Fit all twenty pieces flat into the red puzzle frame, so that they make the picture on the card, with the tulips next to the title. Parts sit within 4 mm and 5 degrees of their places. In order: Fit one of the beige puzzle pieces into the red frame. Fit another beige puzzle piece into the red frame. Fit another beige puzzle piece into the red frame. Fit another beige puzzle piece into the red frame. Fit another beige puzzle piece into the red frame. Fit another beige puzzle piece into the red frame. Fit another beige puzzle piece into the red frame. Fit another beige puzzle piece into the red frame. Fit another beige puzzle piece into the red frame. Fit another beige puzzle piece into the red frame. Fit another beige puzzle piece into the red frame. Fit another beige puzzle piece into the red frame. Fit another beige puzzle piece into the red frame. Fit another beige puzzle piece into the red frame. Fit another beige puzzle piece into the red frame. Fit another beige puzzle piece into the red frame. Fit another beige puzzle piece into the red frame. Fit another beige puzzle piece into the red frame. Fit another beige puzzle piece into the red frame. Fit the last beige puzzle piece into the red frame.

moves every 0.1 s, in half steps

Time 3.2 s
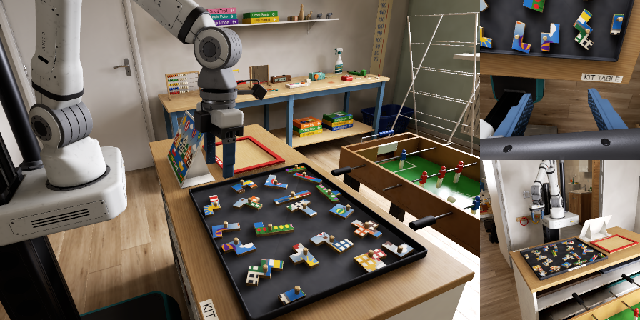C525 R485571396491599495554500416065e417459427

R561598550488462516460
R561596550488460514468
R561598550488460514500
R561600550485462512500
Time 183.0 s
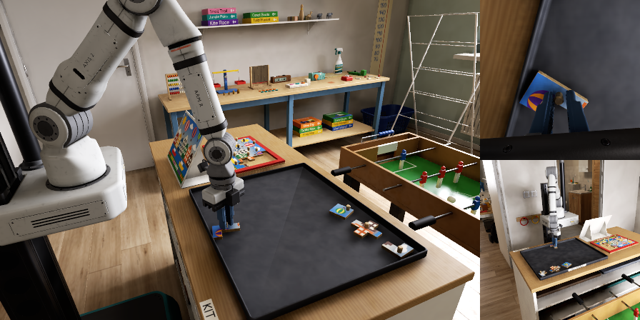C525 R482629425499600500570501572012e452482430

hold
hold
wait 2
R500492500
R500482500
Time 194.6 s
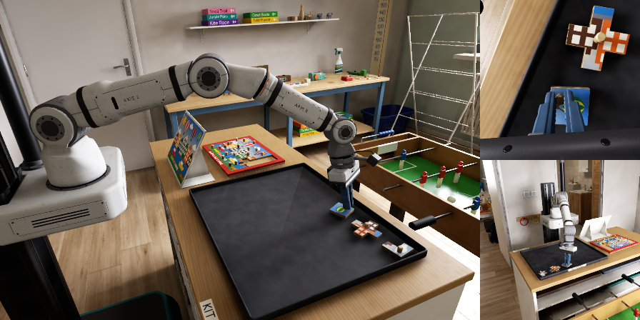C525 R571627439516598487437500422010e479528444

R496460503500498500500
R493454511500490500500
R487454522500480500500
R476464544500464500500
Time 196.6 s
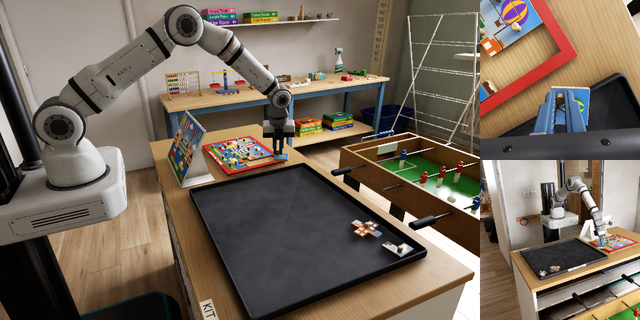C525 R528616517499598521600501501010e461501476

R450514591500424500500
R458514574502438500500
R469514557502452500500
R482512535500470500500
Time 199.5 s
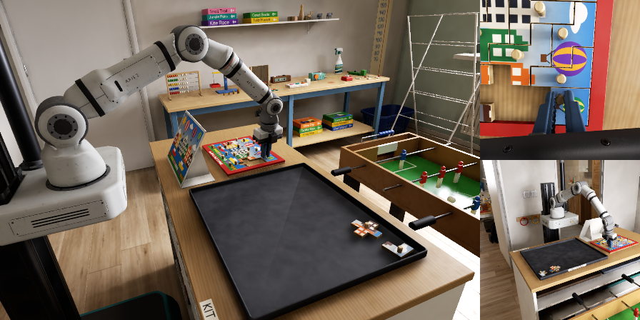C525 R518628535490598518586500550010e461512488

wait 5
R500500500500500500510
R500500500500500500509
hold
hold
R500498500
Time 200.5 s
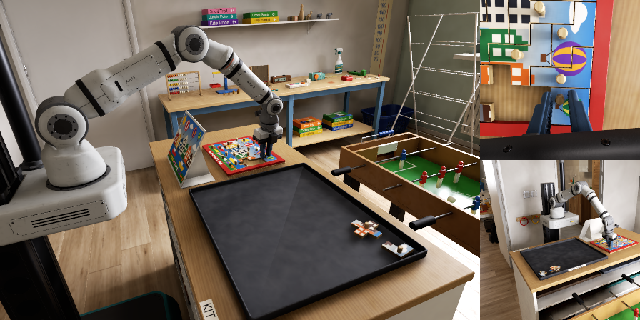C525 R518628535489598518586500550019e461512488

R500492498
R500486498
R500476498
R502470498
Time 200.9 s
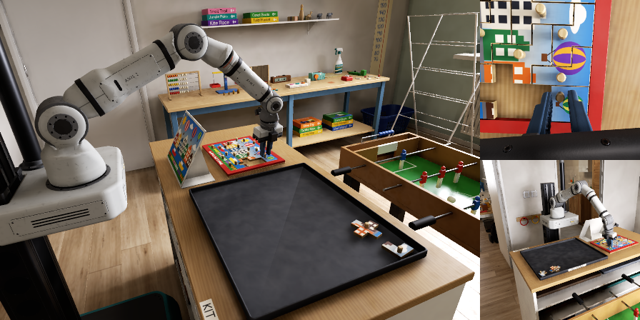C525 R518625535490598518586500550019e460511488

R506466487500504500500
R512466472500510502509
R525472446502520502500
R536480423504530503500
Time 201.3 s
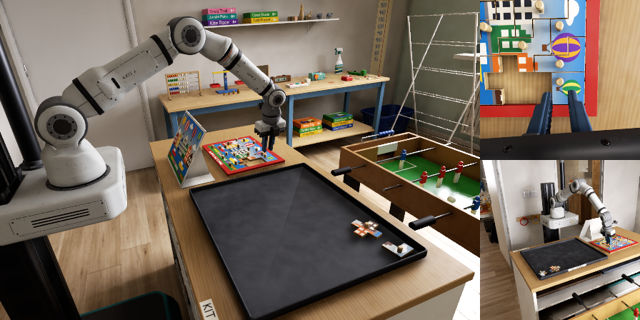C525 R520619532490598518589501546019e460506484

R549490397506538503500
R555496384508542501500
R556500379508544501500
R558498379508544501500
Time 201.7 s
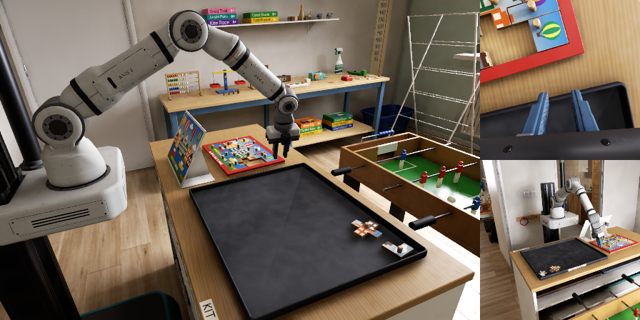C525 R532618508495596526599500517028e465504470

R558500377506544501500
R558500377506544499500
R556500379508544499500
R556498379508544499500
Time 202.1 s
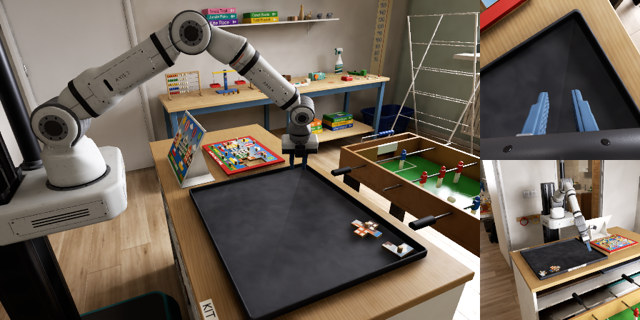C525 R542618486503595531600500490028e469504455

R558500377506546497500
R558500377506546497500
R556500379508546497500
R558498379507544495500
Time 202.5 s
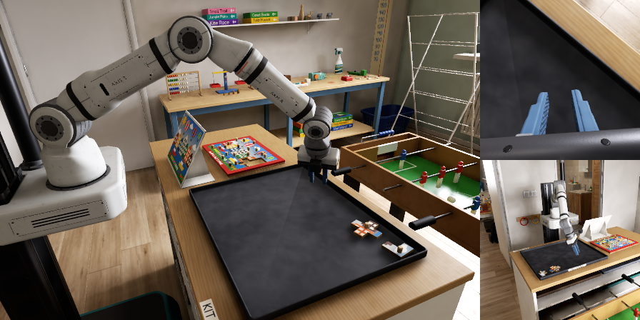C525 R556618459516593533590501456028e471508441

R558500379505544495500
R558498377505544495500
R556500377505546495500
R558500377505546493500
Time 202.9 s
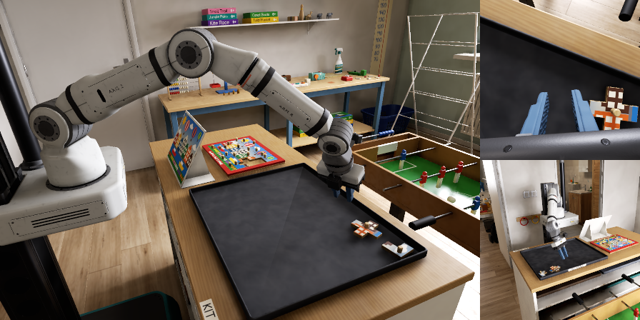C525 R568618434528591530572501430028e473515428

R558502379503546494500
R558504379503544492500
R555508384503544492500
R552510390503542494500
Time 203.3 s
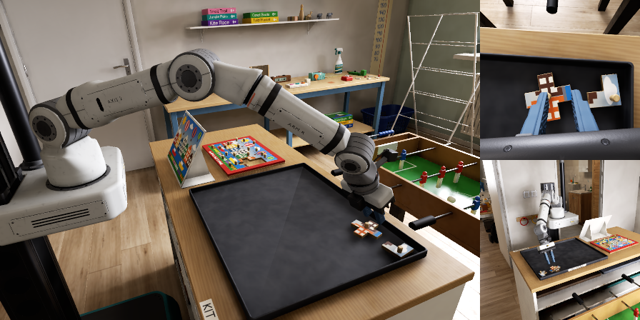C525 R580619410541589522546501411028e475525418

R544512409501534494500
R533514431501526494500
R521510459499516496500
R509506479500508498500
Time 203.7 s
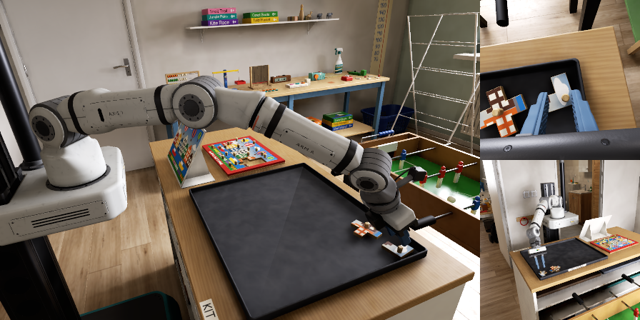C525 R587621395547587515528501404028e476538413

R505504493
hold
hold
hold
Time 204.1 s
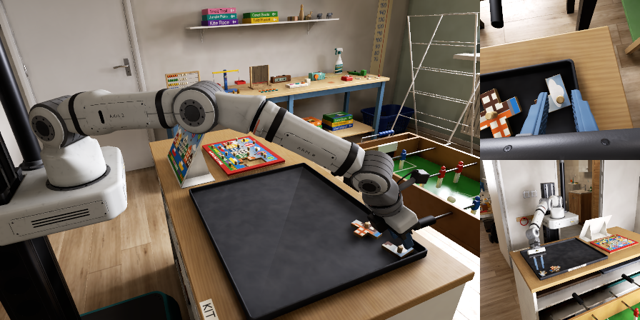C525 R588622394547587514528501404028e476540412

hold
hold
R498506500
R498516500
R498524500
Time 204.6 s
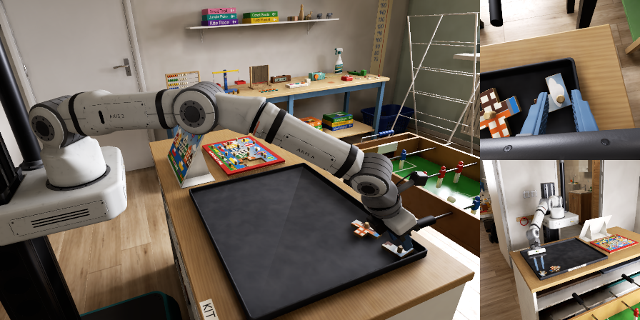C525 R588624394547587514528500404028e476540412

R500524500
R500520500
R500514500
hold
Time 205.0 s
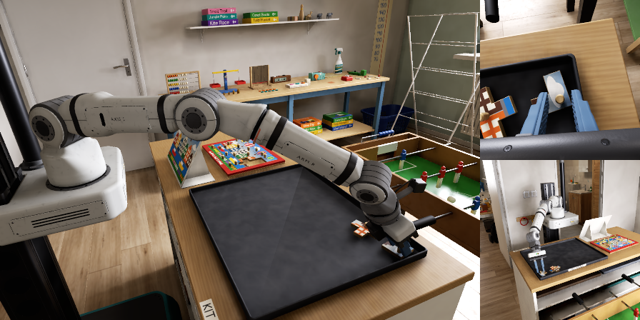C525 R588628394547587514528500404028e477543412

R498502500
R498500500500500500472
hold
hold
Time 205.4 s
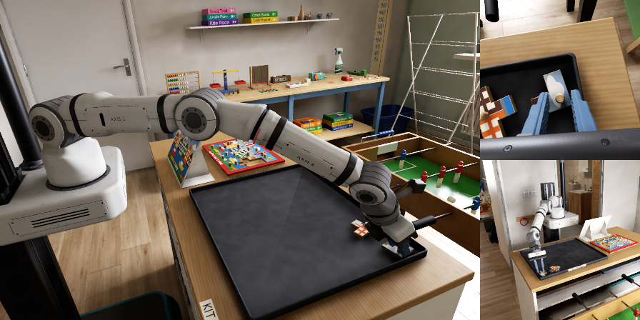C525 R587628394547587514528500404022e477543412

hold
hold
hold
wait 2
R500492500
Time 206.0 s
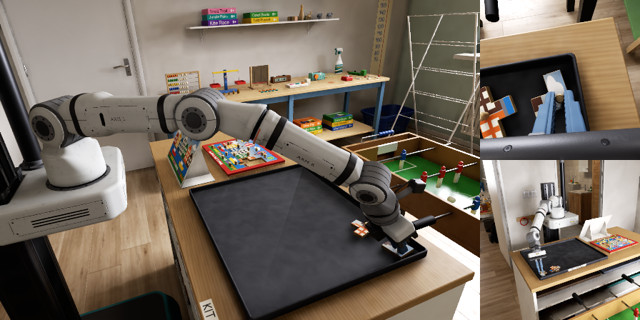C525 R587628394547587514528500404011e477543412

R500482500
R500468500
R498458502
R492452513500496500500
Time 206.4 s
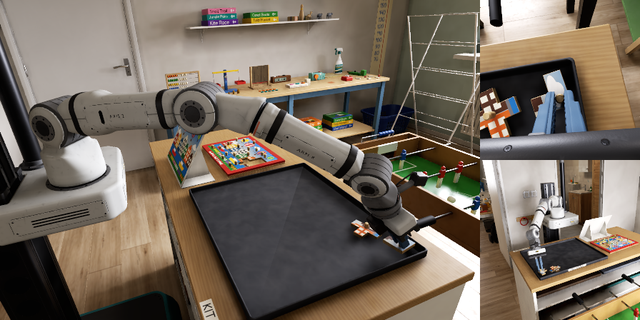C525 R588622394547587514528500404011e476539412

R484454530500490500500
R469462557500482500500
R456474581500476500500
R443486602500468502500
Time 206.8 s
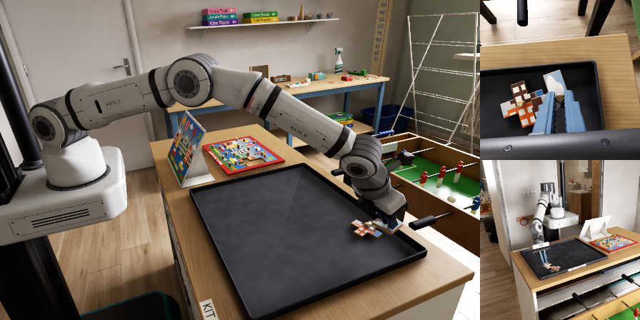C525 R583615402546587518536500407011e474523416

R437496617500464502500
R434500624500460502500
R432500626500460500500
R432500626500460500500
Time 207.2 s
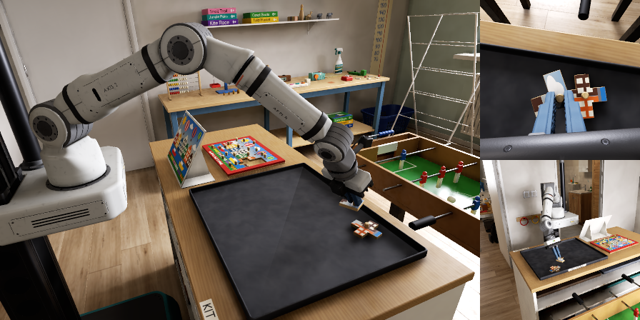C525 R569614429539587530561500421011e470509425

R432500626502460502500
R432500626502460502500
R434500626502460502500
R432500626500460500500
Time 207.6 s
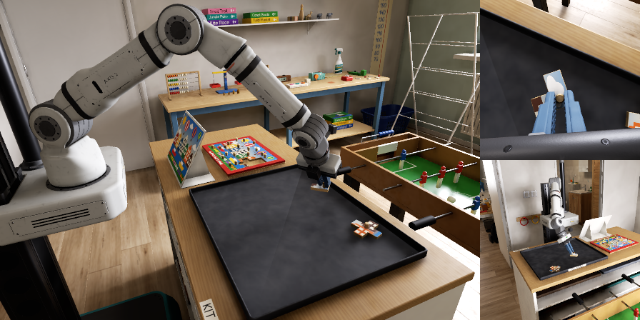C525 R556614451531587539578500437011e468501436

R432500626500460500500
R432500626500462500500
R434500626502462502500
R434500626502460502500
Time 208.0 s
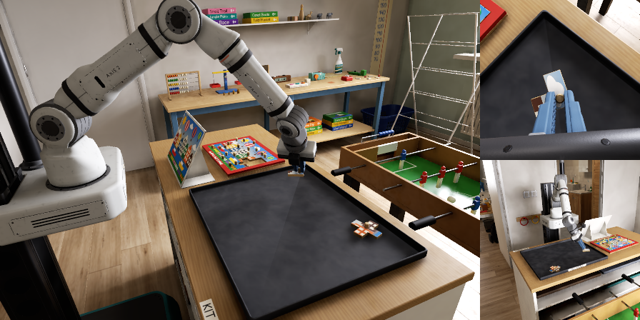C525 R541614479518587546593500464011e465497448

R432500626500460502500
R432502626500460500500
R432504626500462500500
R435510620502462500500
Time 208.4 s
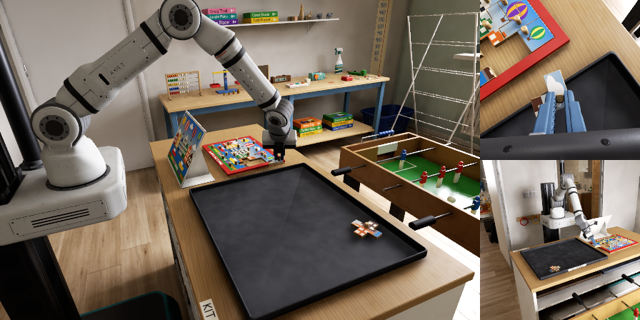C525 R527615505504587549600501491011e462496461

R439514613500464502500
R450516593500470502500
R463514572500478500500
R477512541502488500500
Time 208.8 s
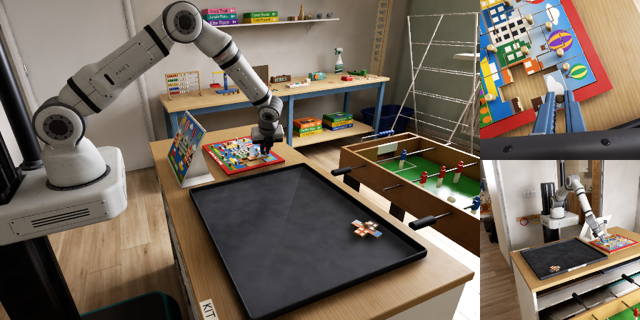C525 R516618524493587549599501512011e461499473

R487506522502494500500
R495504507
hold
hold
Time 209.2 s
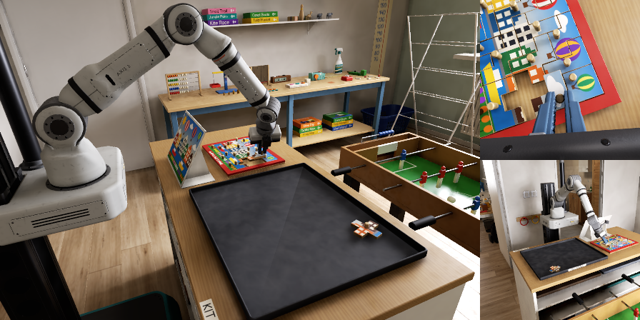C525 R514619527492587549599501515011e460500474

hold
R500502500
R502506500
R502510498
R502512498
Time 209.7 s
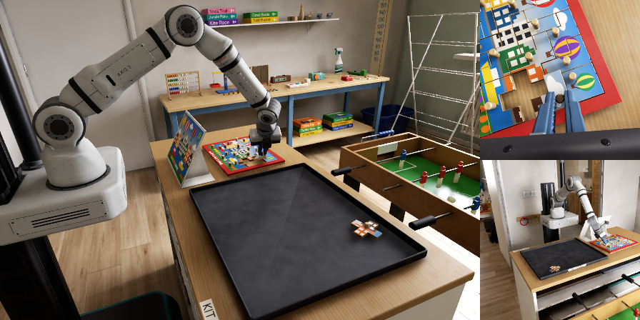C525 R515621527492587549599501515011e461500474

R500512500500500498500
R500510500
R500510500
R500510500
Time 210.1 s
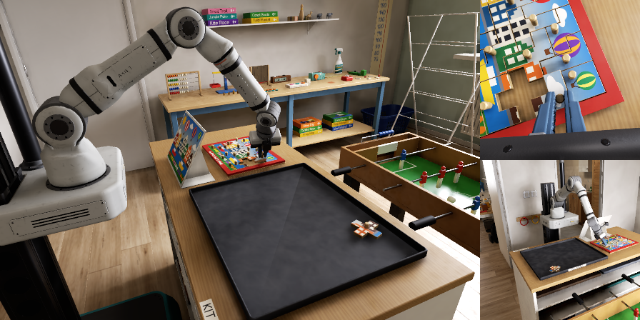C525 R515623527492587549599500515011e462502475

R500510500
R498510500
R498508498
R500506500
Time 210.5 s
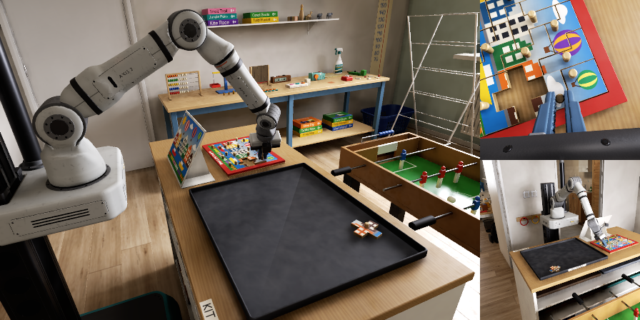C525 R515625527492587549599500515011e462503475

R500506500
R502506500
R500506500
R502506500
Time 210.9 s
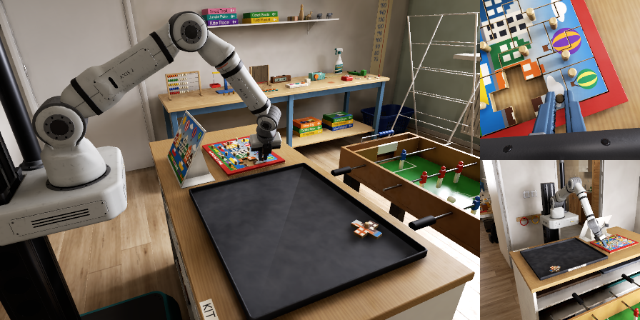C525 R515626527492587549599500515011e463504475

R500506500500498500500
hold
hold
R500502500500500500510
R500502500500500500509
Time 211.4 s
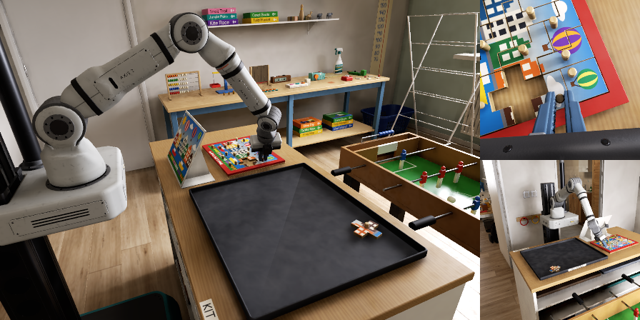C525 R515627527492587549599500516011e463505475

hold
R500500500
hold
R498492500
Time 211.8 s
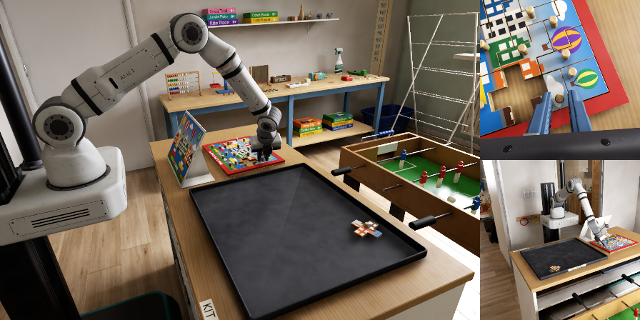C525 R515627527492587549599500516020e463505475

R500488500
R500478500
R501472496500502500500
R506468485500506500500
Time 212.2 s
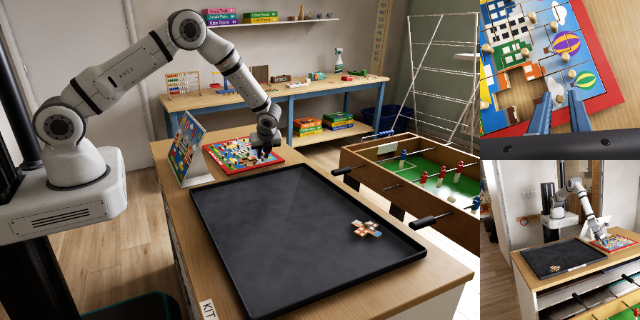C525 R515623527492587549599500515020e462502475

R516470470498512500509
R533474443496522501500
R545482417496532501500
R556490394494540501500
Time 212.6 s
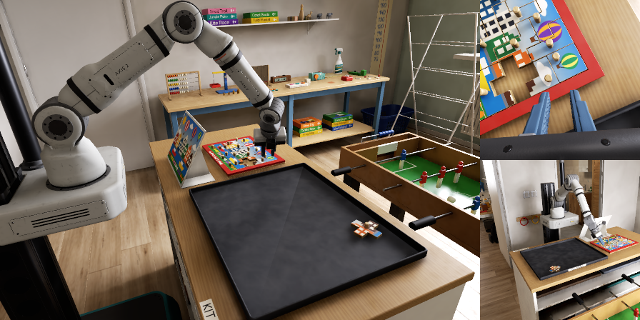C525 R521618516499588548600501501028e462498468

R565496380494546501500
R570498376492548501500
R570500374492550501500
R570500374492550501500
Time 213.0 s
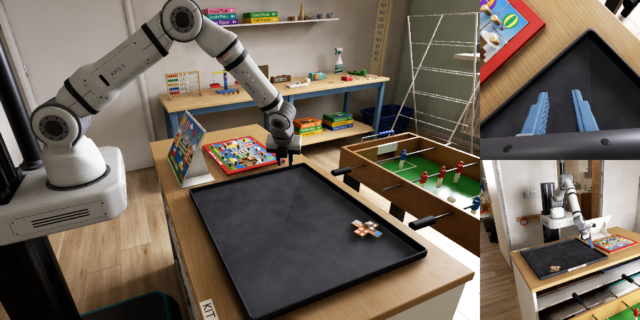C525 R535618492513590542595501468029e464497456

R570500372492550503500
R570500372492550503500
R572500371494550503500
R570500374494548503500
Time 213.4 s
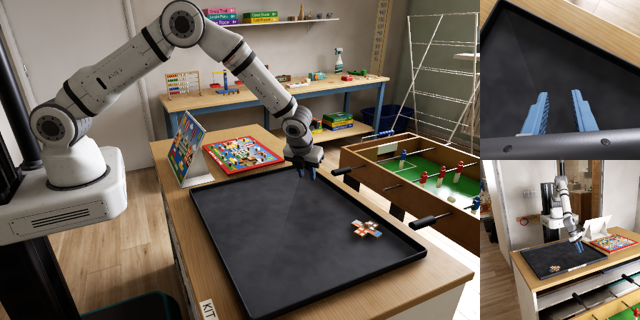C525 R549618466524592531578501438029e467500445

R570500372495548505500
R570500374495550505500
R570504374495550505500
R568510376495548505500
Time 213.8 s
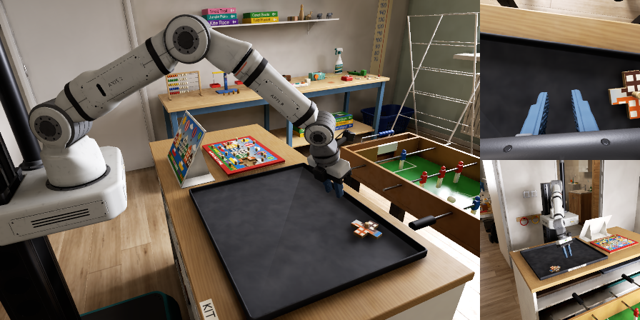C525 R564618441529594519552501415029e471508435

R563514383497546506500
R552516404497538504500
R541514428498528502500
R525510458498518502500
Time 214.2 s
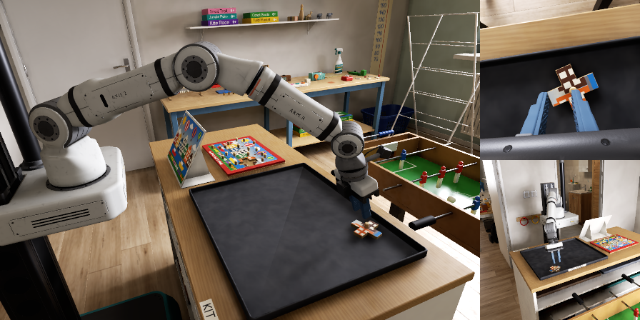C525 R575621421529595509528501404029e476522428

R513508478
hold
hold
hold
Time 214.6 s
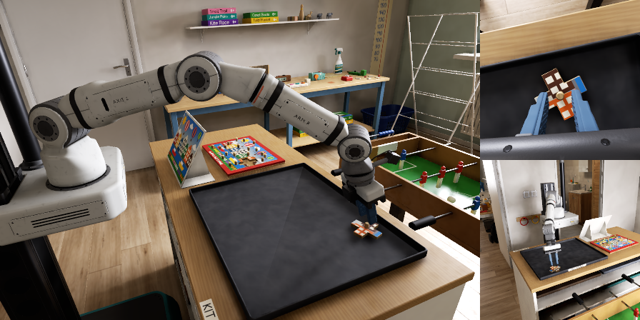C525 R577622418529595508524501403029e477526427

R500508500
R500516500
R500524498
R500524498
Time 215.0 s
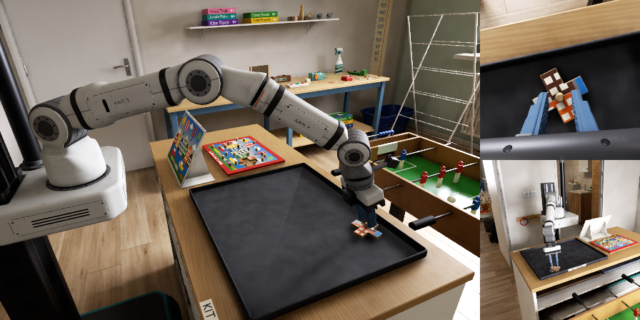C525 R577626418529595508525501403029e477528427

R500520500
R500514500
R500506500
hold
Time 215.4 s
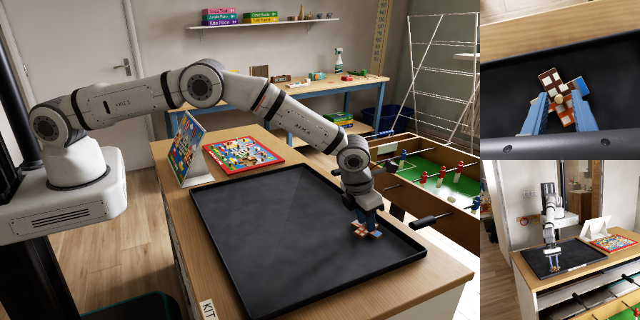C525 R577628418529595508525500403029e478530426

hold
R500500500500500500472
hold
hold
hold
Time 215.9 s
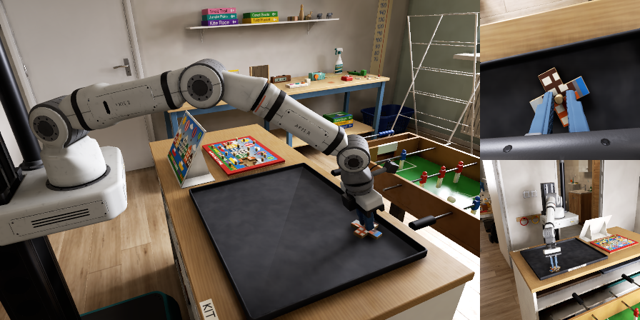C525 R577628418529595508525501403012e478530426

hold
hold
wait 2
R498490500
R498480500
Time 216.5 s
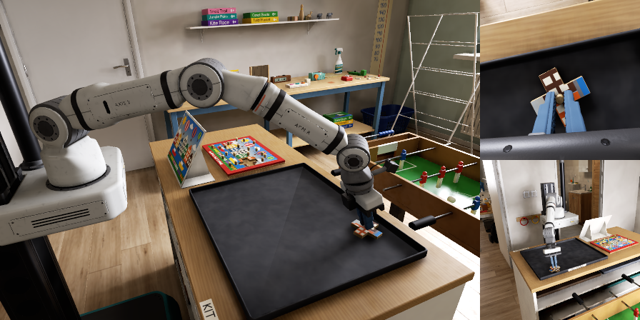C525 R577627418529595508525500403010e478529426

R498468500
R498460502500502500500
R492454513500506500500
R481454527500512500500
